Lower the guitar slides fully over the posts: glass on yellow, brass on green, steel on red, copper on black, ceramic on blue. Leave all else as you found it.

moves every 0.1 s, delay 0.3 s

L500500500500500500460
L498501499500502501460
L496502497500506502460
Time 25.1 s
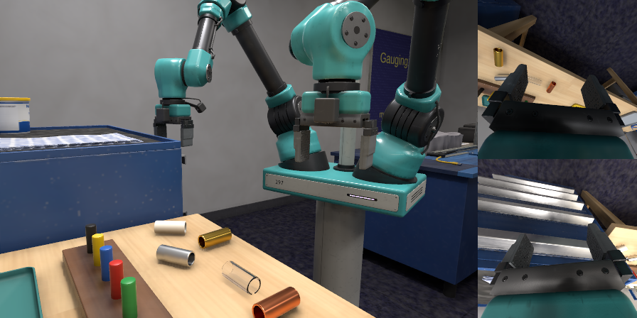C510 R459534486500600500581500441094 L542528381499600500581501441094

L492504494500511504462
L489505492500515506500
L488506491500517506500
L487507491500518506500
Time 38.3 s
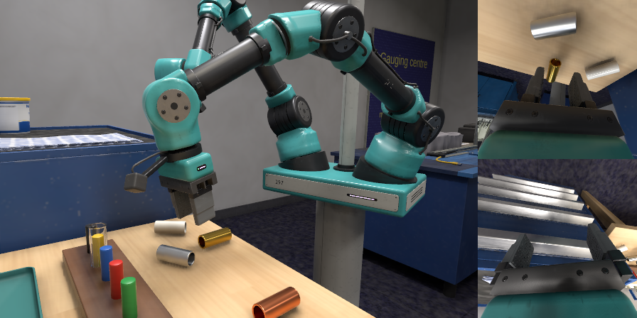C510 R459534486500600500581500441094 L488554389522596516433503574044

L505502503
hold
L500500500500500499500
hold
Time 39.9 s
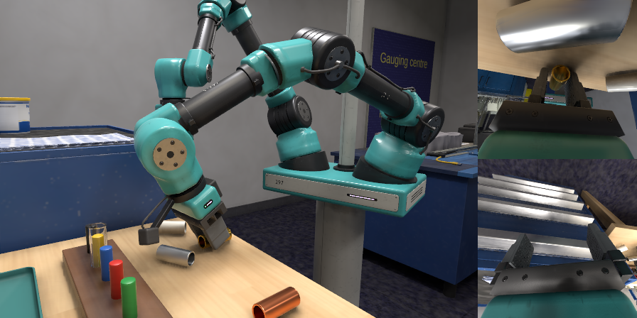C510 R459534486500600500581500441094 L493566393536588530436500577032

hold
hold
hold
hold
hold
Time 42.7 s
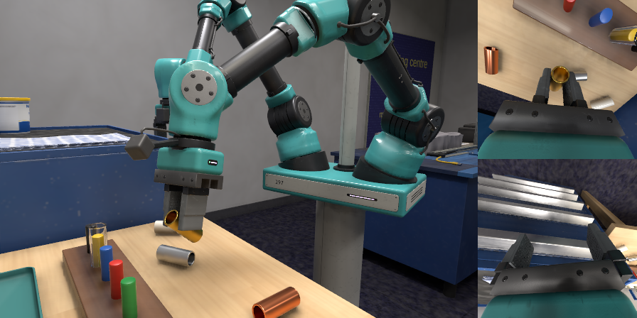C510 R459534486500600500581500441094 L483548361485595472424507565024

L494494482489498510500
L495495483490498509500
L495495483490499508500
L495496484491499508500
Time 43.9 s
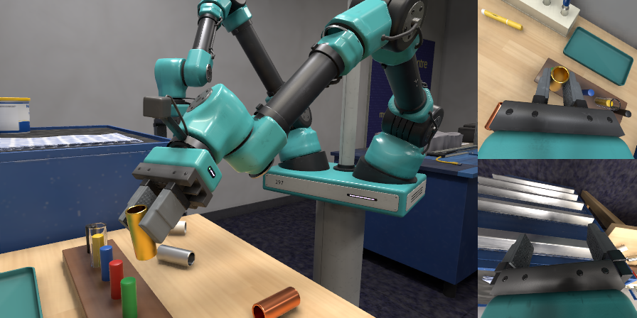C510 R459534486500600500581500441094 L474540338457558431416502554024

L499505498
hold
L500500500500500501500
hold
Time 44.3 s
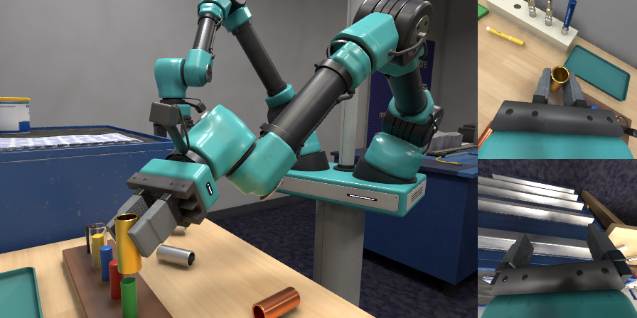C510 R459534486500600500581500441094 L473541333454547425415500553024

hold
L500500500
hold
hold
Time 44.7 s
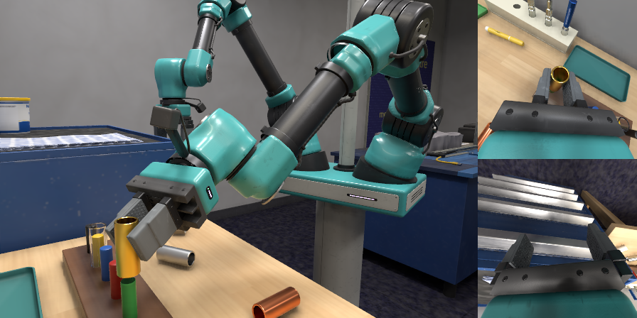C510 R459534486500600500581500441094 L473542333453547425415500553024

L500502500
L499504499
L499508499
L500512500
L501517500
L500520500
L500520500
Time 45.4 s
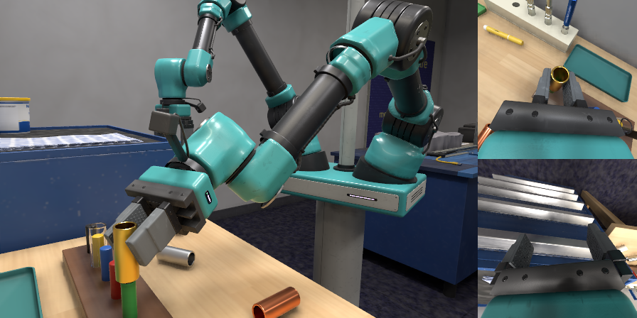C510 R459534486500600500581500441094 L473544333453547425415500553024

L500517500
L500511500
L500506501
L500502500
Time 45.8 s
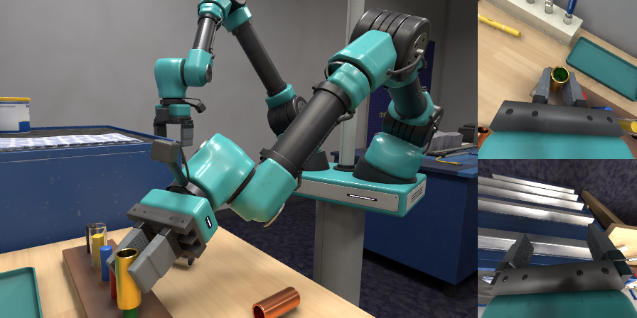C510 R459534486500600500581500441094 L473553332453547425415500553024

hold
hold
L500501500500500499510
L500501500500500499508
hold
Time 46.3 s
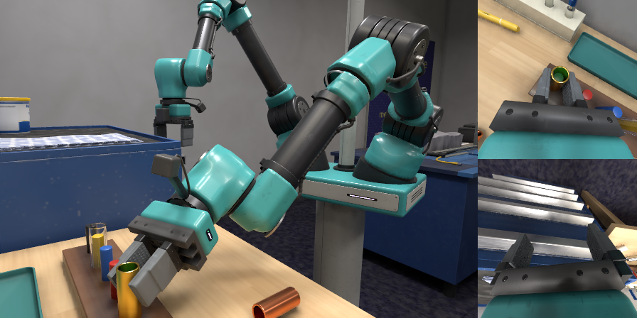C510 R459534486500600500581500441094 L473555333453547425415500553024

hold
L502497503
L505493508
L507490512502499501500
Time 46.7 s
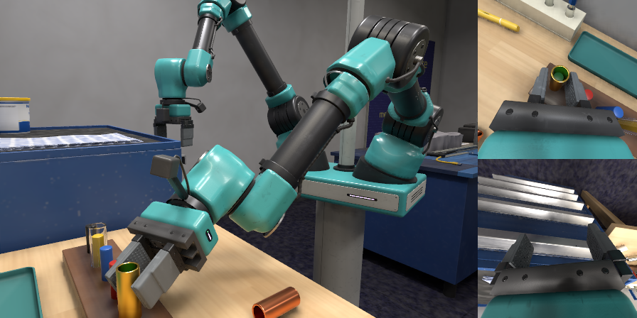C510 R459534486500600500581500441094 L473555333454547425415500553032

L507489516505497502500
L506489515508494503500
L504493512512491503500
L503496510514489504500
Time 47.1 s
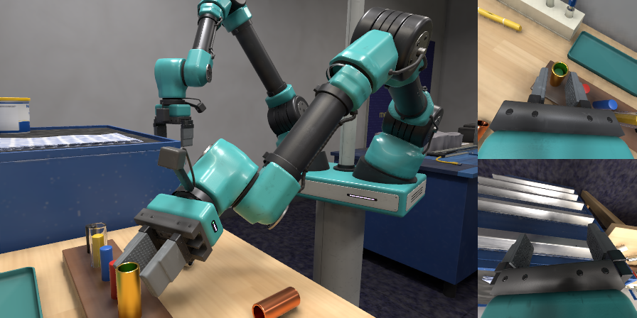C510 R459534486500600500581500441094 L475552336454548426414498552032

L501496511514488504500
L502496510514488504500
L501496511514489504500
L502496510514489504512
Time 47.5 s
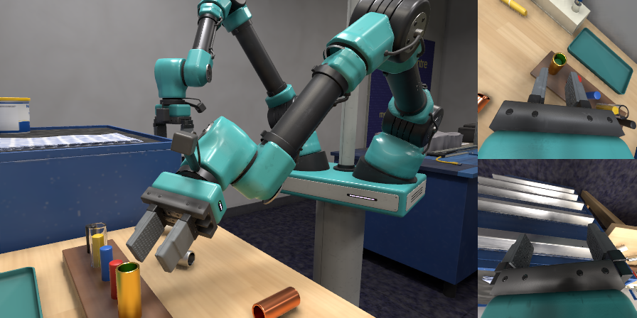C510 R459534486500600500581500441094 L477549342461559429409485538032

L501497511514489504500
L502497510514489504500
L501498511514489504500
L502499511514488504500
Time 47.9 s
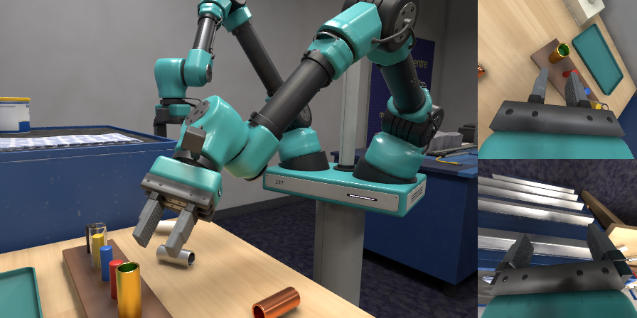C510 R459534486500600500581500441094 L478547347468572438405473517039

L501500512514488504500
L501500511514489504500
L501500511514489504500
L501501511514489504500
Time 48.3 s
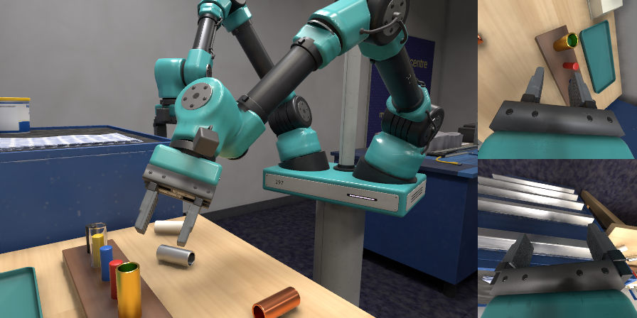C510 R459534486500600500581500441094 L479547351473582449406466495044

L501502511515489504500
L501503511515489504500
L501503512514489504500
L500503512514489504500
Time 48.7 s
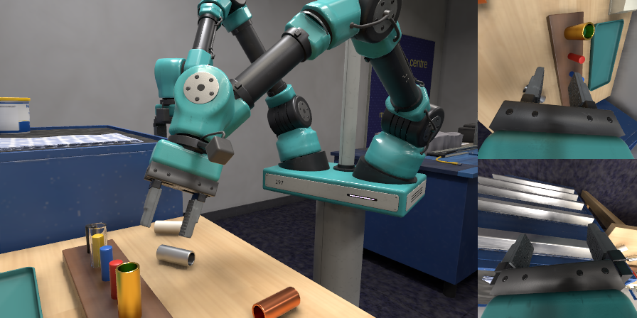C510 R459534486500600500581500441094 L479547356475590464411464472044

L500503511514489504500
L500505511514489504500
L501505511514489504500
L500505511515489504500
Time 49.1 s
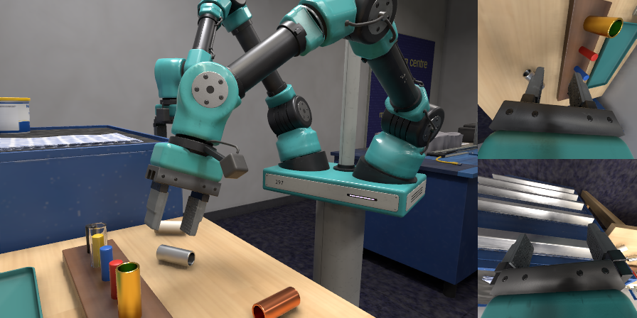C510 R459534486500600500581500441094 L479548361474594480420467450044

L500505511514489504500
L500506511514489504500
L500507511514489505500
L500507511514489505500
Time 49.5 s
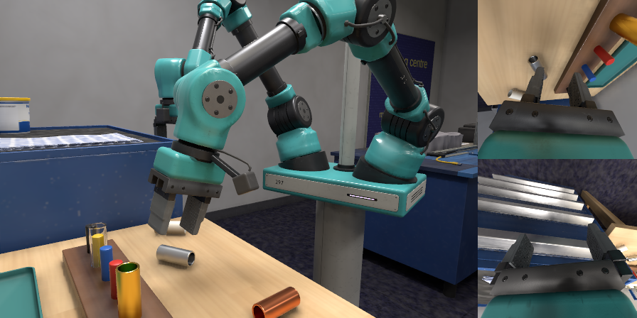C510 R459534486500600500581500441094 L479550366470595496432476431044

L500507511515489504500
L500507510514490504500
L500506509512491504500
L500503506508494502500
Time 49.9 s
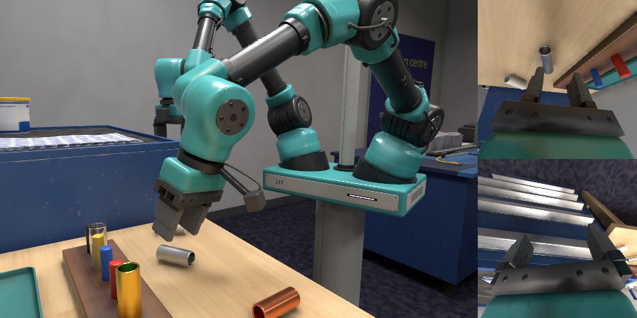C510 R459534486500600500581500441094 L479553371463592510447488416044

L500501503504497501500
hold
hold
hold
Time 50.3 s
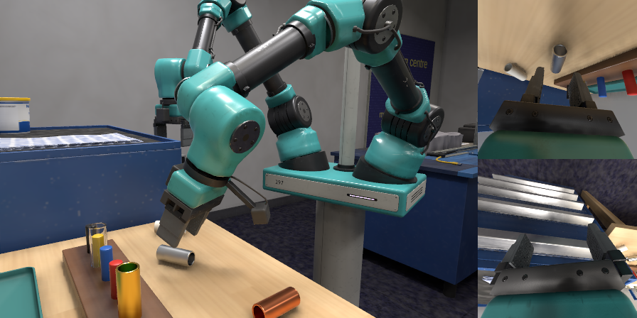C510 R459534486500600500581500441094 L479555375458589520457500410044

hold
L500506500
L499512500500500500488
L499518501500499500500
L500521501
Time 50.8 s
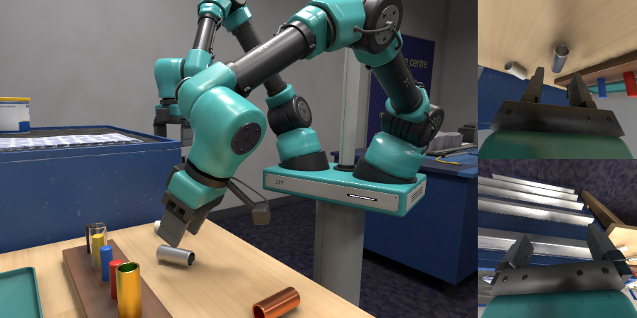C510 R459534486500600500581500441094 L479556375458588520457500410044

L500518500
L500511500
hold
L500502500
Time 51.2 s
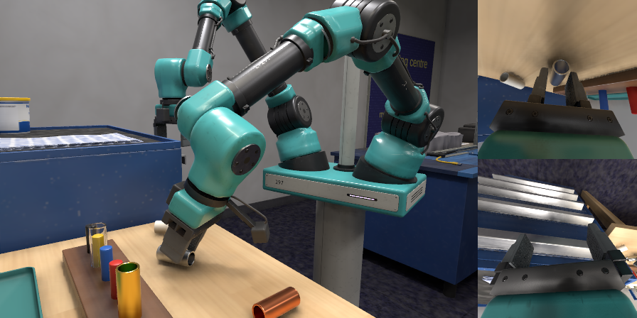C510 R459534486500600500581500441094 L479564375457588520458500409032

hold
L500500500500500500486
hold
hold
hold
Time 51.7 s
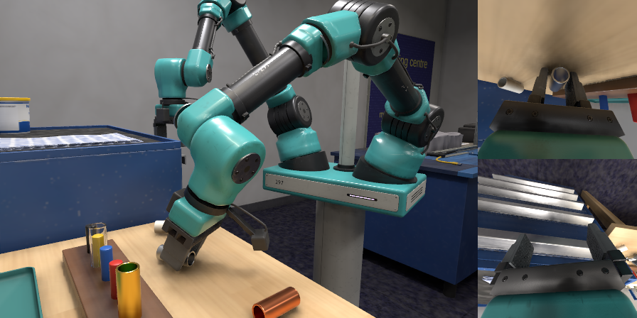C510 R459534486500600500581500441094 L479565375457588520458500409032

hold
hold
L500493500500501500490
L499486499499501499500
L499484496495503498500
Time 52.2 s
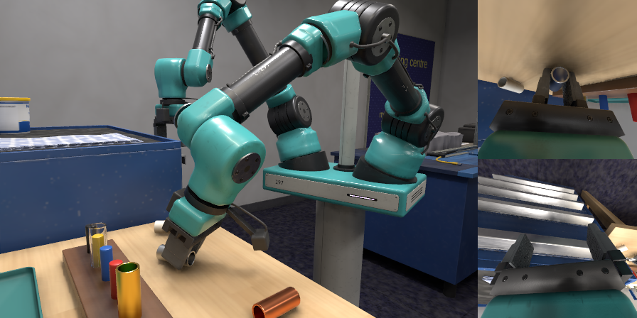C510 R459534486500600500581500441094 L479565375457588520458500409024

L498485494491507497500
L498487492488509495500
L498490490487510494500
L497492490486510495500
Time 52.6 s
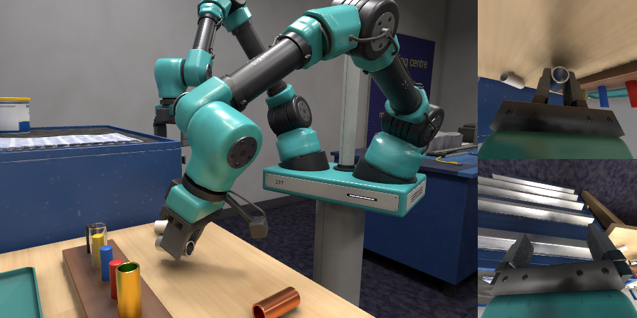C510 R459534486500600500581500441094 L479559373461591516453495412024

L496493490486510495500
L497492490485510494500
L497492490485511494500
L497492490486511495500
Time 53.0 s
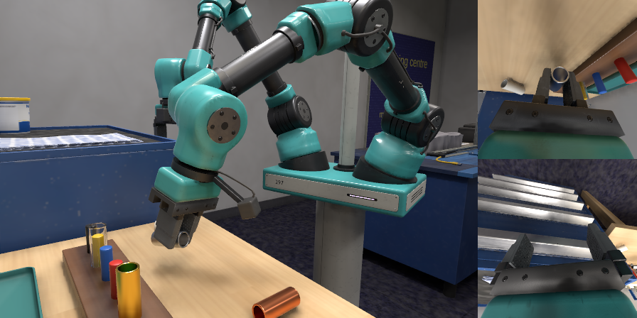C510 R459534486500600500581500441094 L477555369469595502439482423024

L497493490486510495500
L497492490486510495500
L496492490486511494500
L496493490486510494500
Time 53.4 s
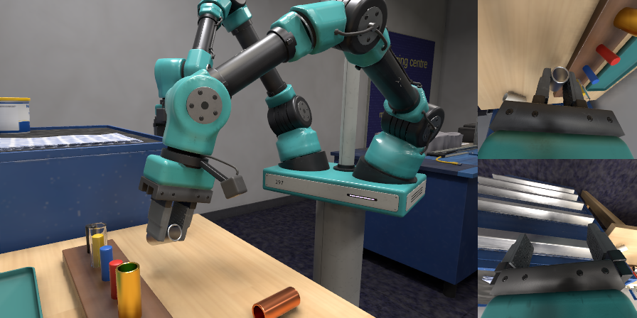C510 R459534486500600500581500441094 L476552365476596485426472439024

L496493490486510495500
L496493490486511495500
L496493490486511495500
L496493490486510495500
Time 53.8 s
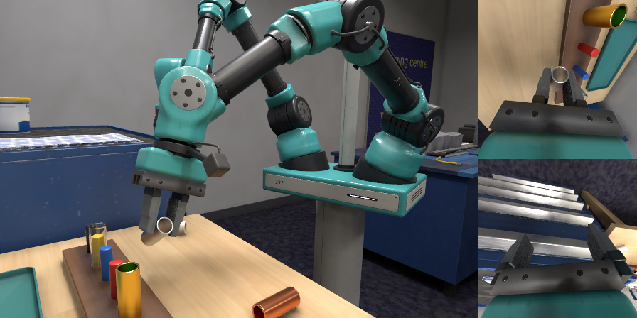C510 R459534486500600500581500441094 L474549360480593468415468458024

L496493490486510495500
L496494490486510495500
L496494490486511495500
L496494490486511494500
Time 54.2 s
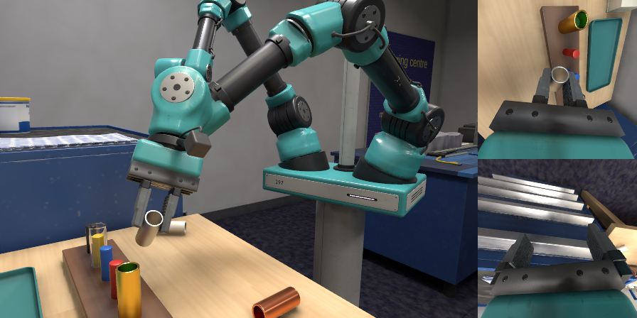C510 R459534486500600500581500441094 L473546356481586452407468480024

L496494490486510495500
L495495490486511495500
L495495490486511495500
L495495491486511495500
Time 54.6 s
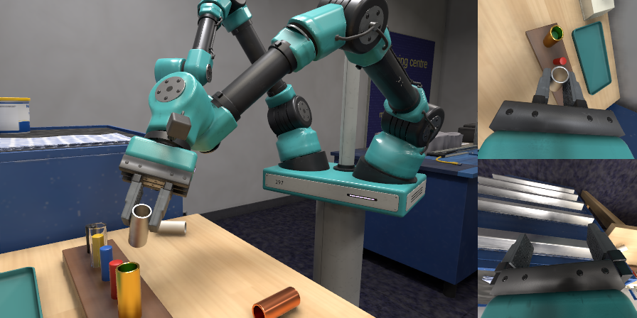C510 R459534486500600500581500441094 L471543351479575438403474501024

L496495491486510495500
L496495491486510495500
L495495491486511495500
L495497491487510495500
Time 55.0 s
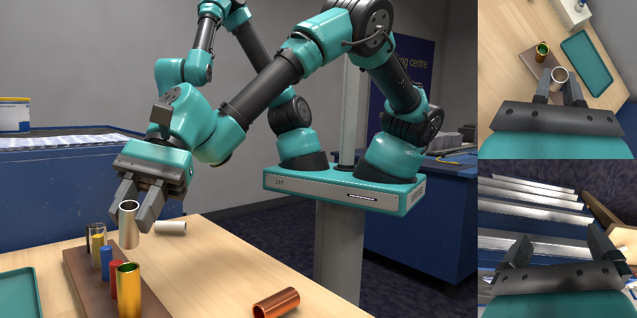C510 R459534486500600500581500441094 L469541347473563427404484522024

L496499492488509495500
L497503496492506497500
L499506498496503499500
L499506499
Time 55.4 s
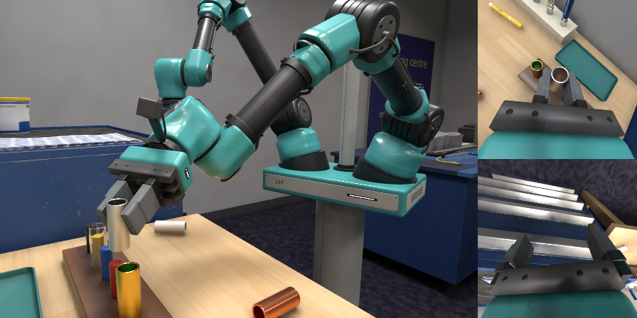C510 R459534486500600500581500441094 L466539344466550420408498538024

L500503499
hold
hold
hold
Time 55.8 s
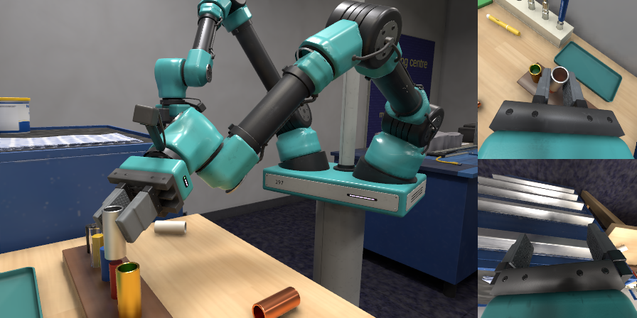C510 R459534486500600500581500441094 L466542343464547419409500540024

L500501500
L500504500
L501508499499500500500
L501512499
L500517500
L499520501
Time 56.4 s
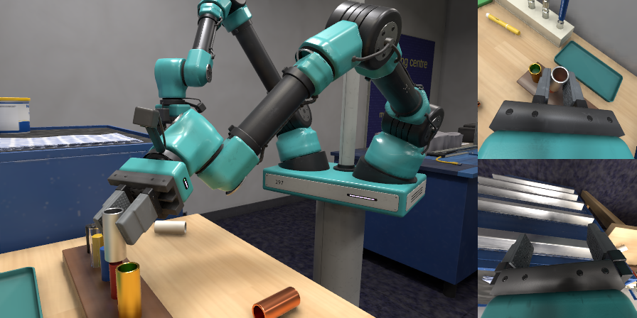C510 R459534486500600500581500441094 L466543343464547419409500540024

L500519500
L500516500
L500511500
L500507500
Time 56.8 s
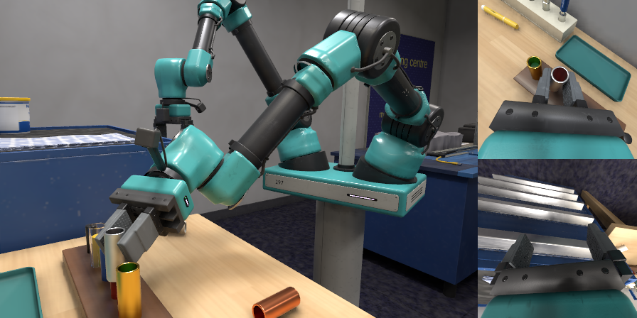C510 R459534486500600500581500441094 L466551343464546419409500540024

hold
hold
L500501500500500500510
L500501500500500500508
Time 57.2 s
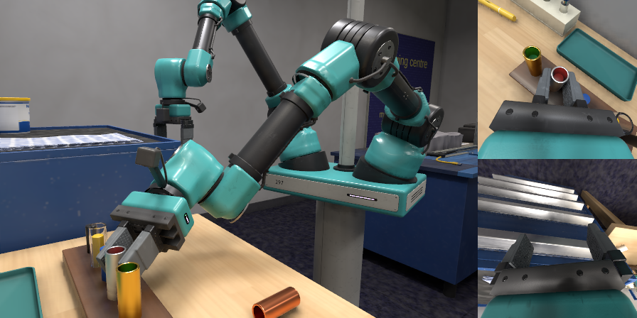C510 R459534486500600500581500441094 L466554343464546419408500540024

hold
hold
L500499501
L503495506
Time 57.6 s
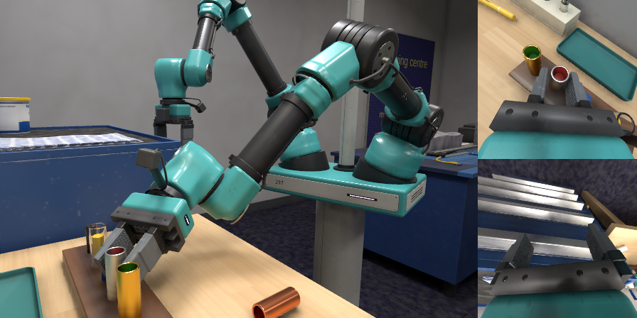C510 R459534486500600500581500441094 L466555343464546419409500540032

L505491512501500500500
L508488513502497502500
L511490511504493505500
L512492505506490508500
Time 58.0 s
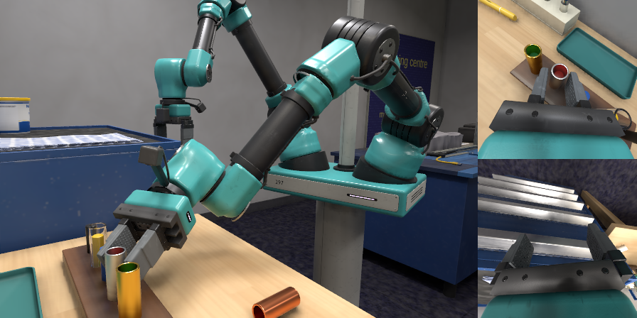C510 R459534486500600500581500441094 L467553345464546419409500540032

L512496500508488510500
L512497498508487511500
L512497498508487511500
L512497498508487511500
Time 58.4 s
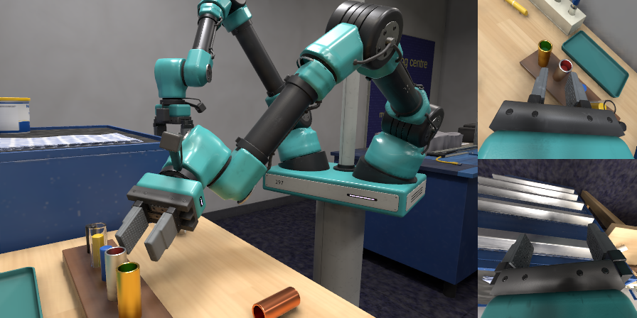C510 R459534486500600500581500441094 L473549348470550419405486527032

L513497498508487511500
L512498499508487510500
L512499498509487510500
L512498498509487511500
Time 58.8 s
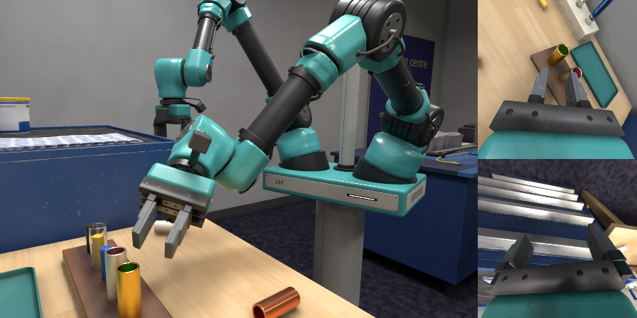C510 R459534486500600500581500441094 L478548347477556420405468505032

L512498498508486511512
L512499499508487510500
L512499499508487511500
L512499498508487511500
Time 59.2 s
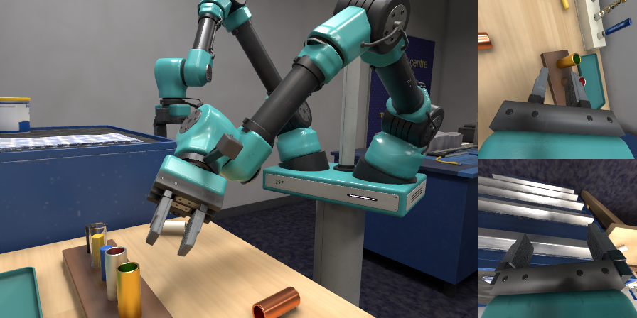C510 R459534486500600500581500441094 L483547346483563424413454481038

L512500499508487510500
L512500499508486510500
L511500499508487511500
L511500498508487511500
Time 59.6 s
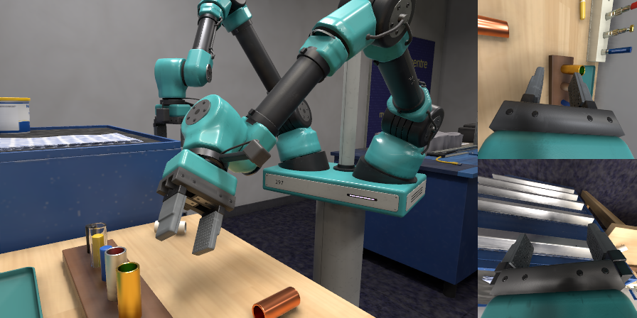C510 R459534486500600500581500441094 L488547346487570430427445459044

L511500498508487511500
L511501499508487511500
L511502499509487511500
L511502499509487510500
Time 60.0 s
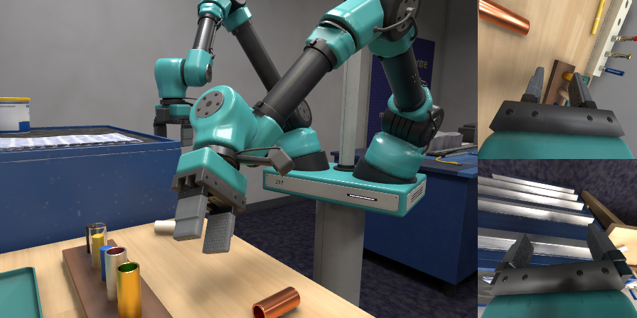C510 R459534486500600500581500441094 L493547345489576436447441439044

L511502499508487510500
L511502499508487511500
L511503499508487511500
L511503499508487511500
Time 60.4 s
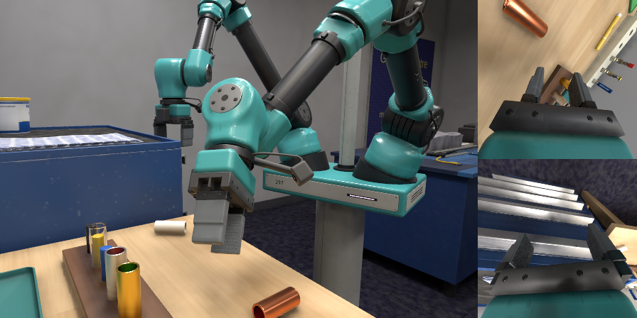C510 R459534486500600500581500441094 L498548344488582444471443423044

L510503499508487511500
L510503499508487510500
L511504499508487510500
L511504499508487511500
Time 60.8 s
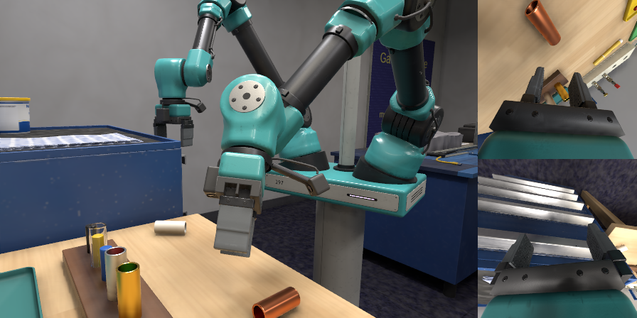C510 R459534486500600500581500441094 L503549344484586452497451413044

L511504499508487511500
L510504499508487511500
L510505499509487511500
L510505499509488511500
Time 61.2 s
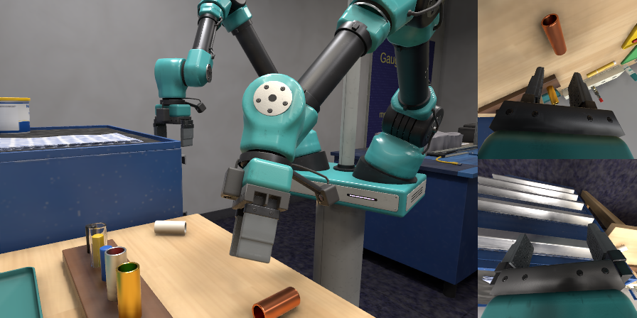C510 R459534486500600500581500441094 L507551343479589460522464409044

L510504499508488511500
L511504498508487511500
L510505498508487510500
L509505499507488509500
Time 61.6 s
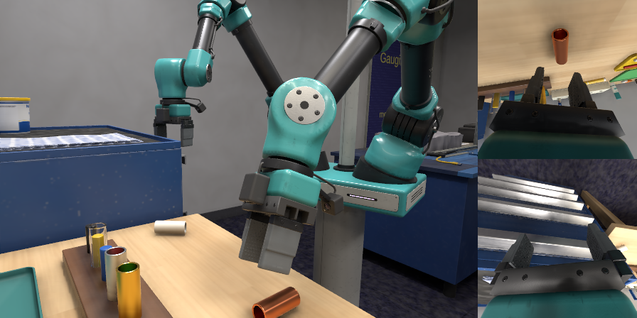C510 R459534486500600500581500441094 L512553343471590467544482412044

L507504500506491508500
L505502499503495505500
L501501500501498501500
L500500500
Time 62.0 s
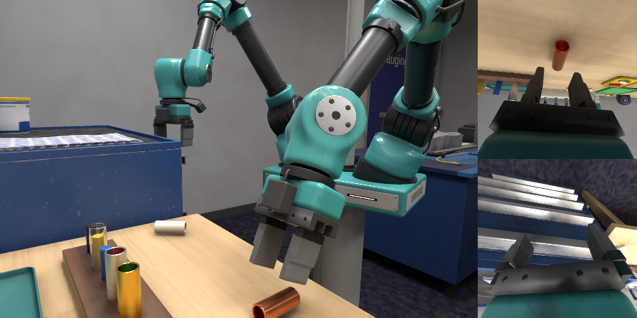C510 R459534486500600500581500441094 L516555342464588471560499420044

hold
hold
hold
L499506500
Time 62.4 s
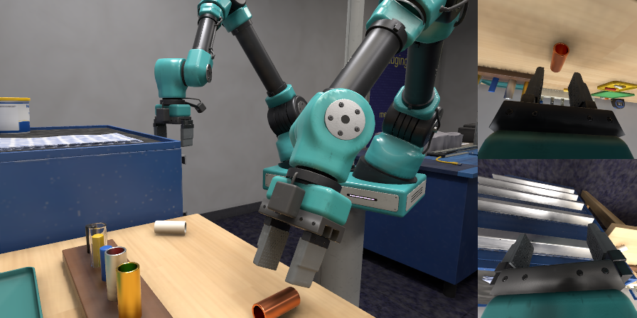C510 R459534486500600500581500441094 L516555342463588471562500421044

L499512500500500500488
L499519500
L499522500
L500518500
L500511500500500501500
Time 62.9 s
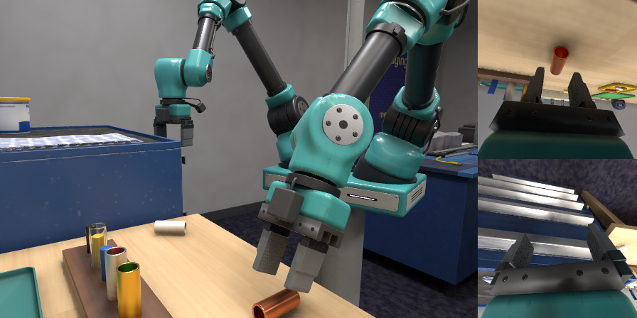C510 R459534486500600500581500441094 L516558342463588471562500421034

L500505500
L500502500
hold
L500500500500500500486
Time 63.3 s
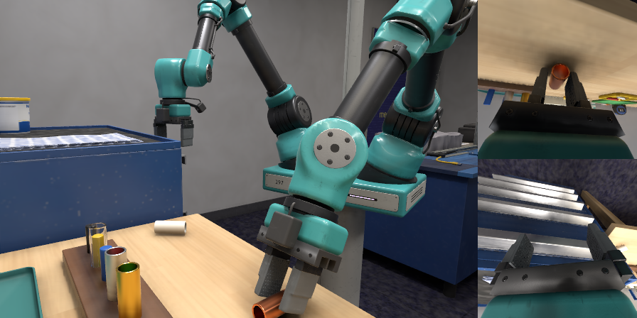C510 R459534486500600500581500441094 L516565342463588471562500422032

hold
hold
hold
hold
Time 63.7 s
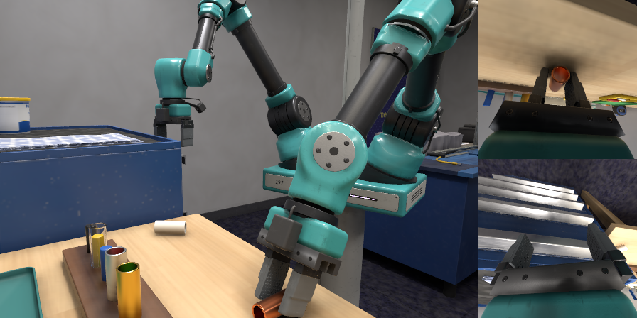C510 R459534486500600500581500441094 L516565342463588471562500422025

hold
L500492500500500500490
L499485500499501499500
L494481503496505496500
L490480505494509493500
L487481506493511491500
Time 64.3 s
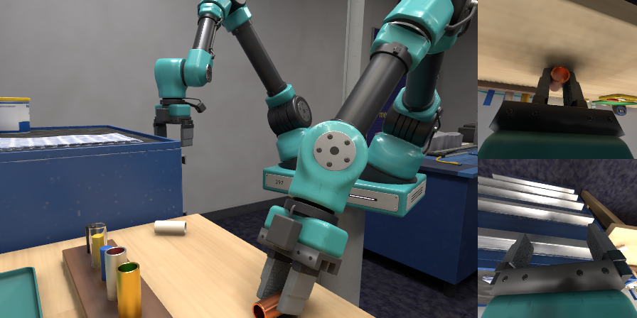C510 R459534486500600500581500441094 L516563342463588471562500421024

L485483506492512490500
L484485506491513490500
L485486507491513490500
L485487507491513490500
